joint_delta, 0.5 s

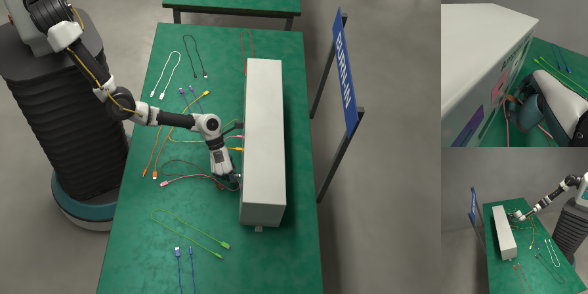R joints 15 31 50 -19 -61 125, 397 -659 40, 33 -24 -91, -44 -90 8, 1, tips 19 35 107, 18 57 108, 7 45 61, -10 44 55, -23 42 50. Torso joints 439. Base. Camera -49 -1307 1344, 29 50 -82, 88 -47 3

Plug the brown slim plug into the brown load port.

R516499482510497479499t501514493i503487492m500500500r500500500l501501500 B500500500
